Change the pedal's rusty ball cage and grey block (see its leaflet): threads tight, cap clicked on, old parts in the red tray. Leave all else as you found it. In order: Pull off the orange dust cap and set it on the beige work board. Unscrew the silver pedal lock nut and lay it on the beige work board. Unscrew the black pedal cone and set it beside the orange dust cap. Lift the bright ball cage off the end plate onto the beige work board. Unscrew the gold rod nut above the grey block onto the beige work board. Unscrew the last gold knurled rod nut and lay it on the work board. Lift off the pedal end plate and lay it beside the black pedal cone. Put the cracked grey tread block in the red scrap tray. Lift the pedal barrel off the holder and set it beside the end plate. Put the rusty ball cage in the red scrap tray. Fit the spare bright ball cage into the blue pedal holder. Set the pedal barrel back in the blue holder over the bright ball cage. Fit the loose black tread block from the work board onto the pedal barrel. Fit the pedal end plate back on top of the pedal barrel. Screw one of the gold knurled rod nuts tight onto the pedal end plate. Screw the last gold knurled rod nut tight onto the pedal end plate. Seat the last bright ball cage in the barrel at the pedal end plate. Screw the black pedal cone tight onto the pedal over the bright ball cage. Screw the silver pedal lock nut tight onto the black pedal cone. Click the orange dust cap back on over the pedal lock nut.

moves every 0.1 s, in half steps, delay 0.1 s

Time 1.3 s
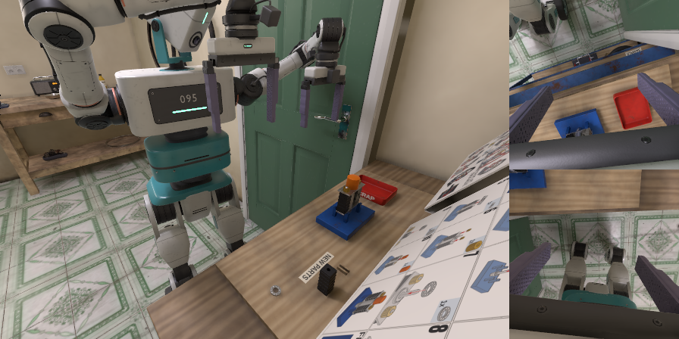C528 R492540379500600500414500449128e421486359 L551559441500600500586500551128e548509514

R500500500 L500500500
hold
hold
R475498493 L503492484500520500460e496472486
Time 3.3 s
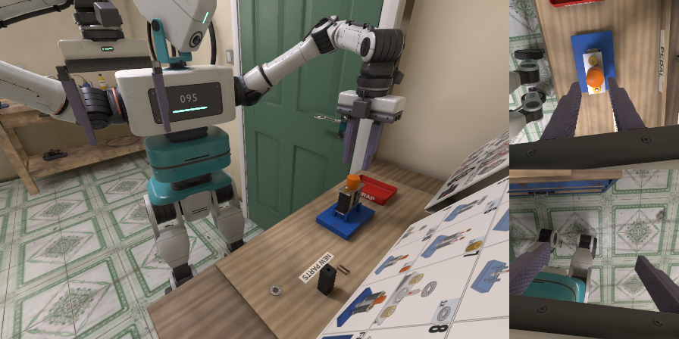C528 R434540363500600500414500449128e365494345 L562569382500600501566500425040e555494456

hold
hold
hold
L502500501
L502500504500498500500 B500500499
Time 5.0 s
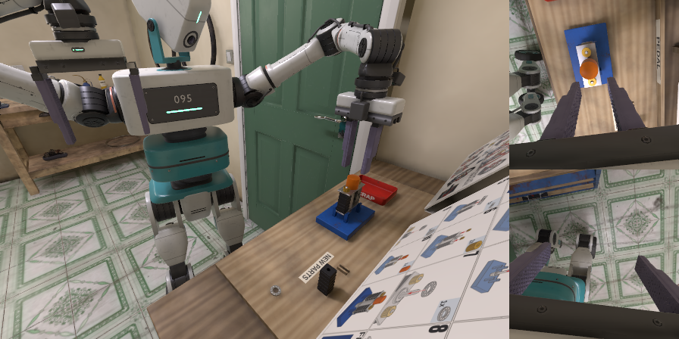C528 R421540364500600500407500464128e350495355 L559569378500600500564500423040e558496453

R497500500 L519500536502492501500 B500500477
L521500538502492501500 B500500477
L521500540500492500500 B500500477
R499500502 L521500540501492498500 B500500477
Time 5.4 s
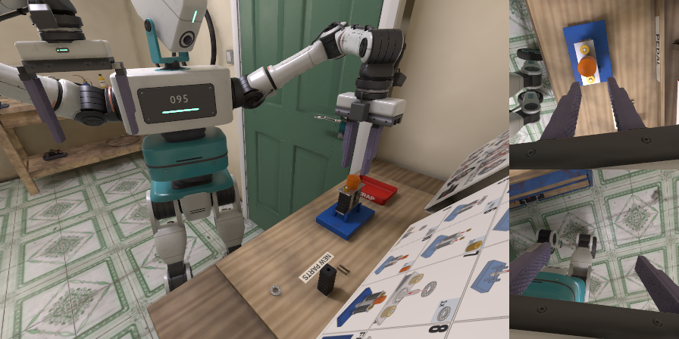C528 R414540365500600500404500471128e343495361 L559569377500600500563500422040e561499452

L521500540501490498500 B500500477
L523500539500490500500 B500500477
R501500498 L523500539500492500500 B500500478
L521500540500492500500 B500500479
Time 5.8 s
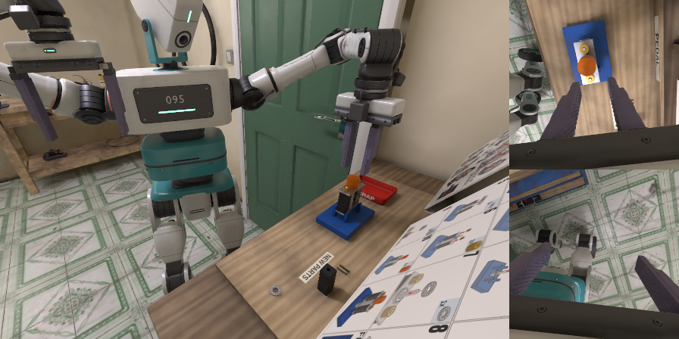C528 R408540366500600500403500477128e337495368 L559569377500600499563500422040e564503452

R503500500 L520500539503492500500 B500500481
R504500498 L519500536503492500500 B500500482
R504500498500498500500 L519500534500492500500 B500500484
R504500498 L518500532500492500500 B500500486
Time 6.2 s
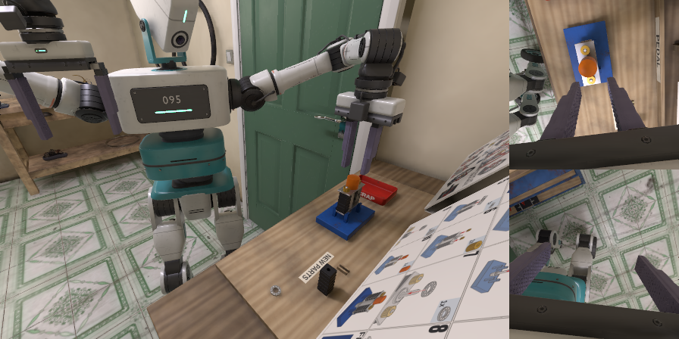C528 R404540367500600500402500482128e333495373 L559569378500600500563500422040e566510452

R506500499 L516500528500494500500 B500500488
R504500498500498500500 L514502524500494500500 B500500489
R504500498 L511502522 B500500491
R504500498500498500500 L510500519503496500500 B500500494
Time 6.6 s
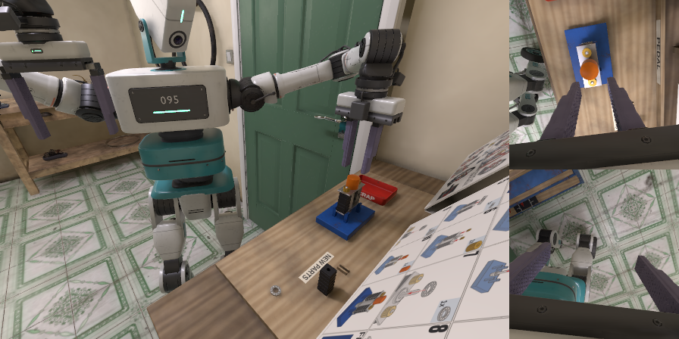C528 R403540368500600500401500484128e331495376 L560569379500600499564500423040e568517453

R507500498 L507500516503496500500 B500500497
R507500498500498500500 L507500513
R507500498 L505500509500498500500
R504500498500498500500 L503500505
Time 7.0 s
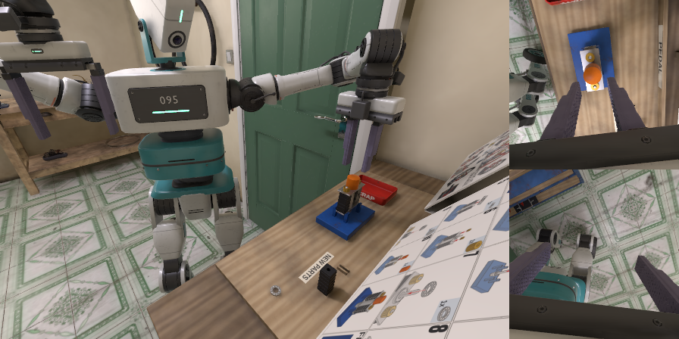C528 R404540368500600500401500484128e332495375 L561569381500600500565500424040e569520453

hold
hold
hold
hold
Le497488503
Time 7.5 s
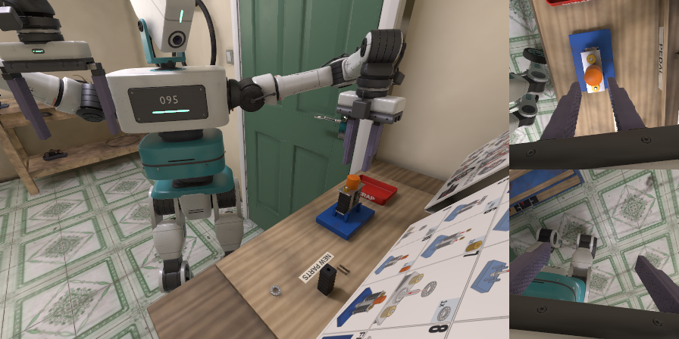C528 R404540367500600500401500483128e332495375 L561569381500600500565500424040e569520454

Le494472508
Le490460510
Le486452511
Le481446510
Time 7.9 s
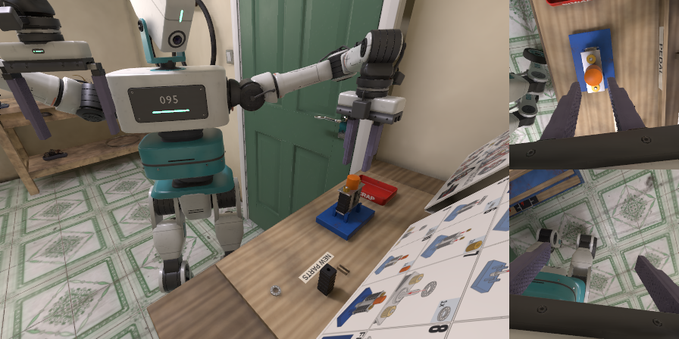C528 R404540367500600500401500483128e332495375 L561569381500600500565500424040e567512455

Le478440508
Le473436504
Le470438502
hold
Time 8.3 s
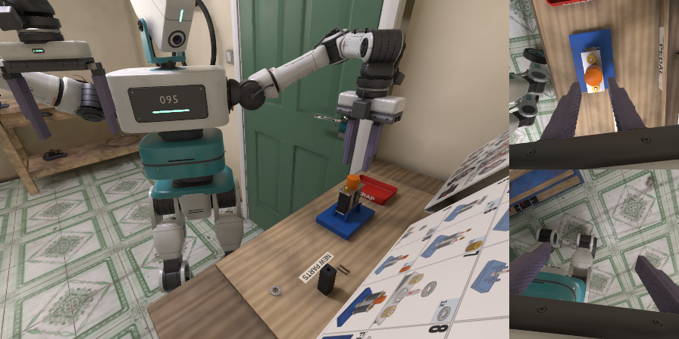C528 R404540367500600500401500483128e332495375 L561569381500600500565500424040e561499456

Le492486501
hold
hold
hold
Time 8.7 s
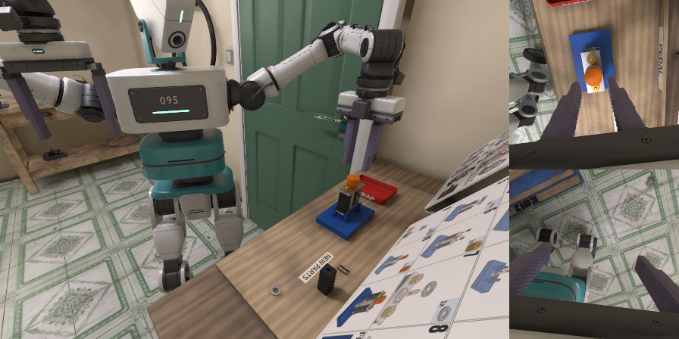C528 R404540367500600500401500483128e332495375 L561569381500600500565500424040e560497456

L502500501
L502500504 B500500497
R496500502 L502500507500498500500 B500500493
R493500502500502500500 L504500508 B500500490
R490500502500504500500 L507500511500498500500 B500500487
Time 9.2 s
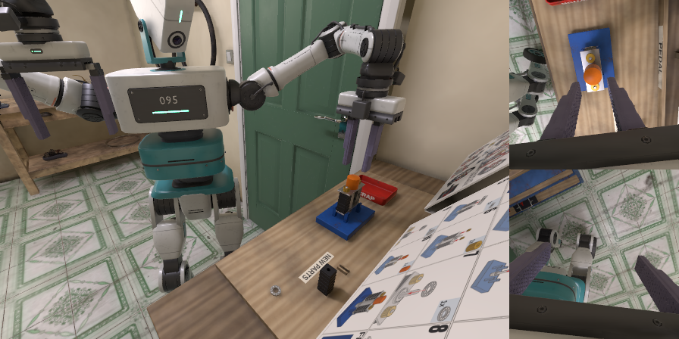C528 R402540368500600500401500485128e330495377 L561569380500600500565500424040e560498455

R492500504 L509500515500496500500 B500500484
R493500502500502500500 L511500522500494500500 B500500482
R495500503500502500500 L513500526500494500500e495498525 B500500481
R495500503500502500500 L516500528500494500500e493494528 B500500479
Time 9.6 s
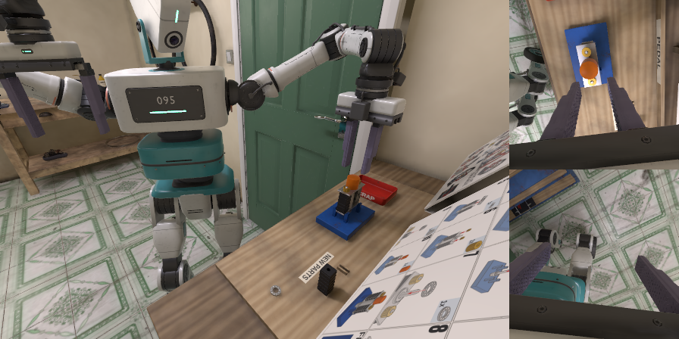C528 R396540371500600500400500493128e325495384 L559569378499600500564500423040e561498453

R496500502 L518500532501494498500e492494529 B500500478
R497500500500502500500 L518500535501494498500e492496532 B500500478
L519500536500492500500 B500500479
L521500535500492500500 B500500479
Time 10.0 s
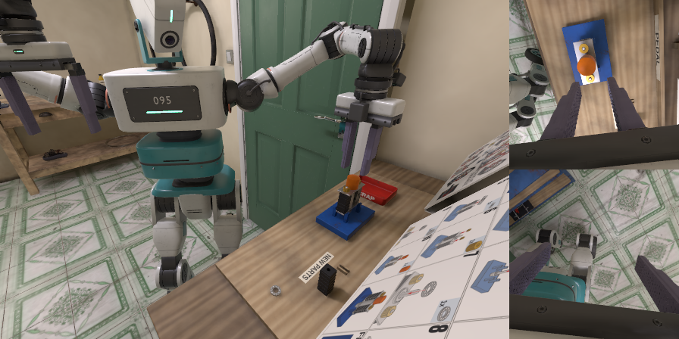C528 R390540373500600500400500501128e321495391 L559569377500600500562500422040e559498452

L519500534500492500500 B500500480
R501500498 L519500534501492498500 B500500482
R504500498500498500500 L518500532501492498500 B500500485
R505500497 L516500531502494501500 B500500488
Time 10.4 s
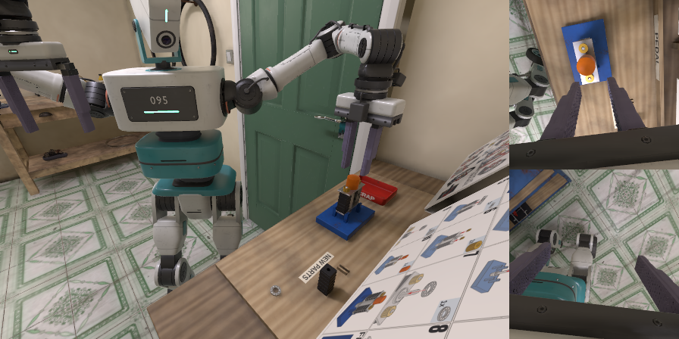C528 R386540376500600500400500506128e318495397 L559569377500600500563500422040e557497452

R505500497500498500500 L514500527502494501500 B500500490
R505500497500496500500 L514500521500494500500 B500500493
R508500496 L510498516
R508500496500498500500 L507500513500498500500
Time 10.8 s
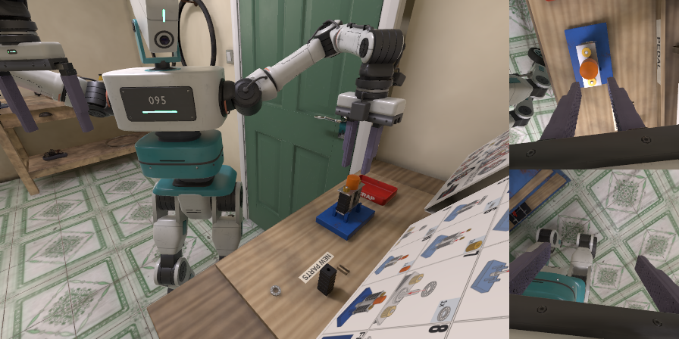C528 R386540376500600500400500506128e318495398 L560569379500600500564500423040e556496454

R507500495500498500500 L506500512
R504500495500498500500 L504500508500498500500
L502500504
hold
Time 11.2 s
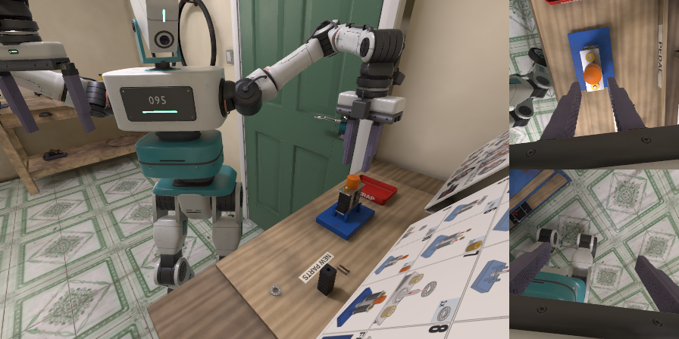C528 R387540375500600500400500504128e319495398 L561569381499600500565500424040e555496456

hold
L503512505
L507526508500498500500
L506546505
L502560501
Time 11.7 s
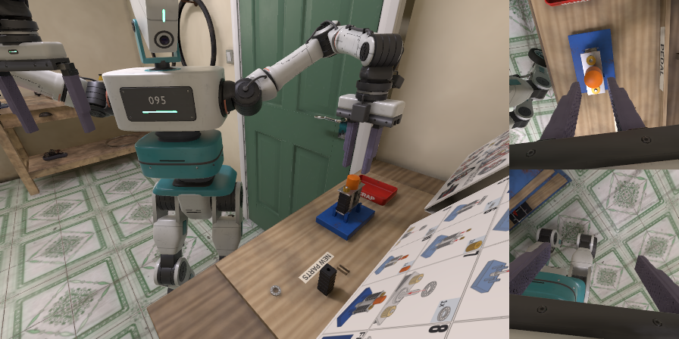C528 R387540375500600500400500504128e319495398 L562573382500600500566500425040e556497456

L500552500
L500534500
L500518500
hold
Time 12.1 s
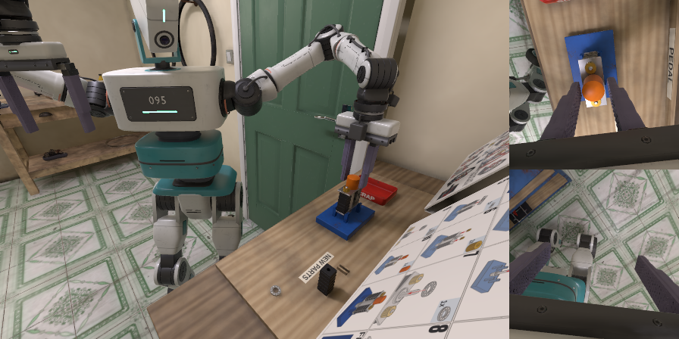C528 R387540375500600500400500504128e319495398 L562583382499600500566500425040e557499455

hold
L500498500500500500460
hold
L500500500
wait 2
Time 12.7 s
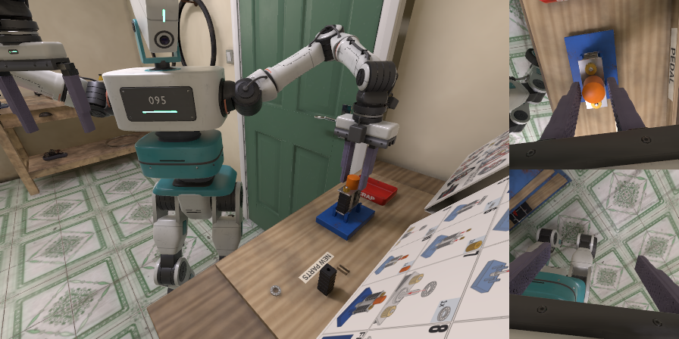C528 R387540375500600500400500504128e319495398 L562583382499600500566500425036e557499455

hold
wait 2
L500492500
L500484500
L501478498
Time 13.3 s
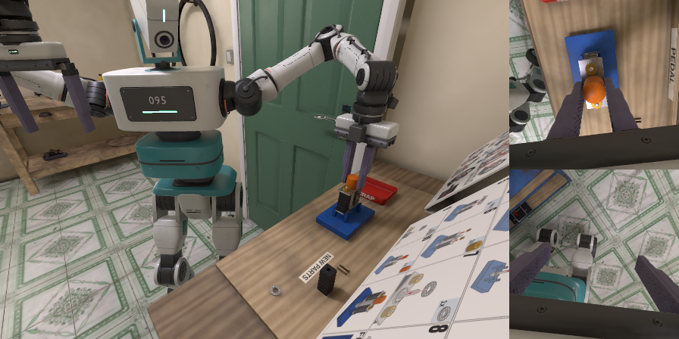C528 R387540375500600500400500504128e319495398 L562583382499600500566501425030e557499455

L501472498
L499476502
hold
hold
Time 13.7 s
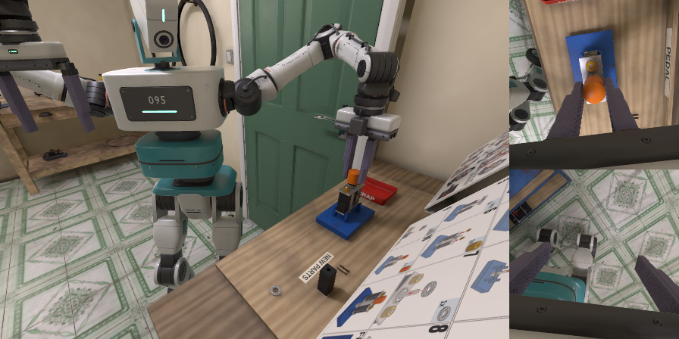C528 R387540375500600500400500504128e319495398 L562579382500600500566500425030e556498456

hold
hold
L500500500
L500490500500502500500
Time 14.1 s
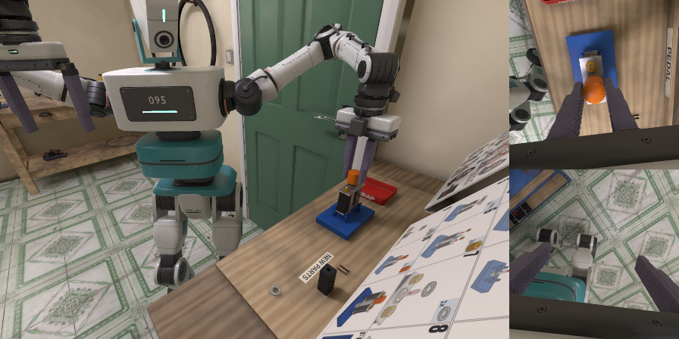C528 R387540375500600500400500504128e319495398 L562579382499600500566500425030e556499456

L498472499500504500500
L489468491500512500500
L472478474500524500500
L454490458500530500500e516508459
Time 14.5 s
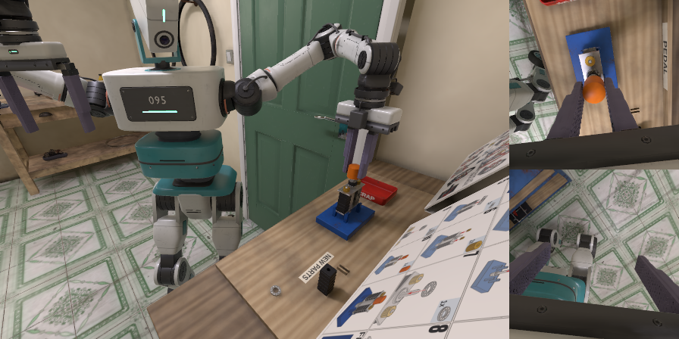C528 R387540375500600500400500504128e319495398 L559574380500600500558500418030e557499454

L442498445500532500500e521514442
L442510445500534500500e524524439
L450524454499534502500
L458542463499532502500
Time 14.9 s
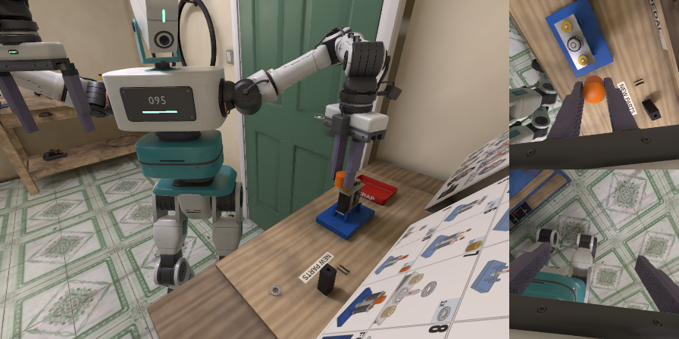C528 R387540375500600500400500504128e319495398 L547576369500600501536501407030e562504442

L467560468497532500500
L476578475497532500500
L481592482500532500500
L489600488500532500500
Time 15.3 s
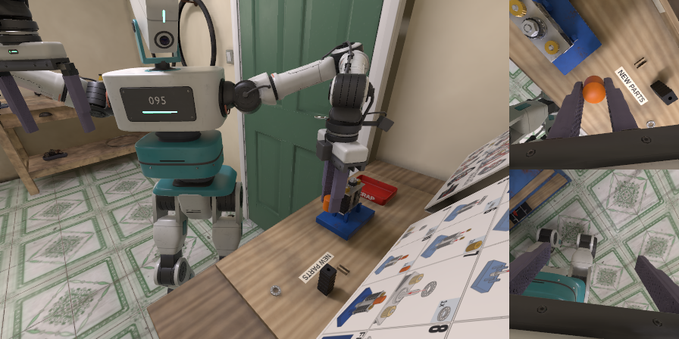C528 R387540375500600500400500504128e319495398 L541592363500600500512500401030e566514433

L493600492500534500500
L497584497498526499500
L498558499498512499500
L500530500497504500510
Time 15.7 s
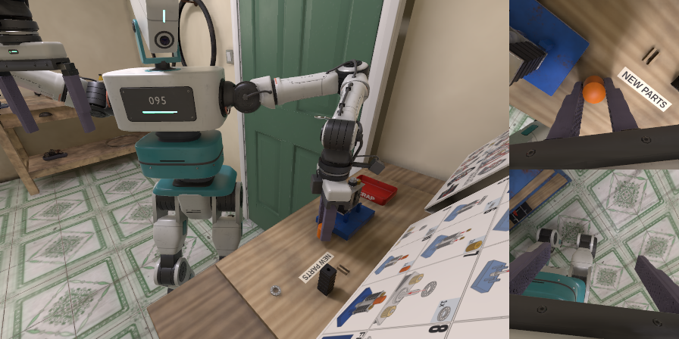C528 R387540375500600500400500504128e319495398 L540610362500600500493500400030e568523429

hold
L500500500500500500500
hold
hold
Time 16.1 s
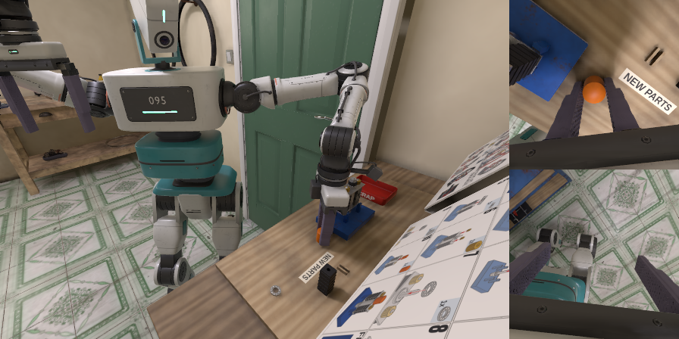C528 R387540375500600500400500504128e319495398 L540612362500600500493500400040e568523429

L500500500
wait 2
L500474500
L500444500500502500500
L502416501500514500500
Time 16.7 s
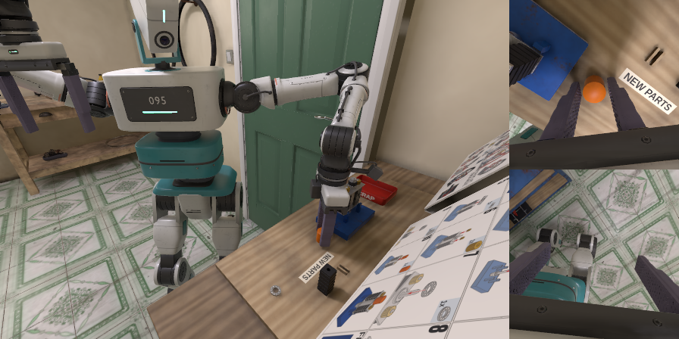C528 R387540375500600500400500504128e319495398 L541608362500600500493500400040e567520430

L503402505500526500481
L508396509500534500500
L514400514502536501500
L524414522502536501500
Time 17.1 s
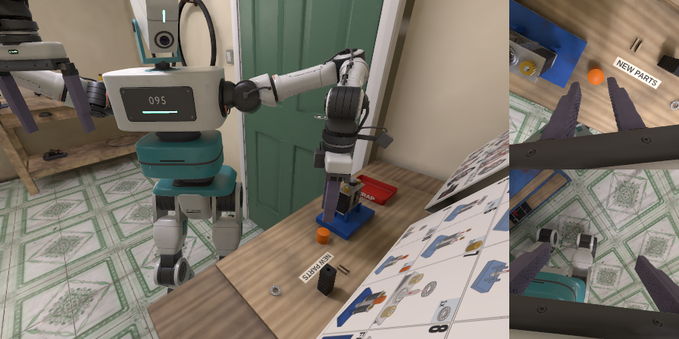C528 R387540375500600500400500504128e319495398 L542586364500600499473499404040e565512436

L530432527500534500500
L538454536500534500500
L546472542501536498500
L558488552501536498500e482480560
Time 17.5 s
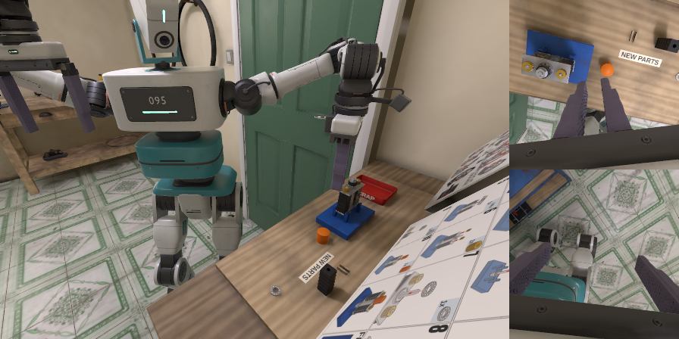C528 R387540375500600500400500504128e319495398 L549573370500600499448499414021e563507446

L566498559500534500500e478482565
L553508548500534500500e484492549
L533514532501530498500
L514512514501518498500
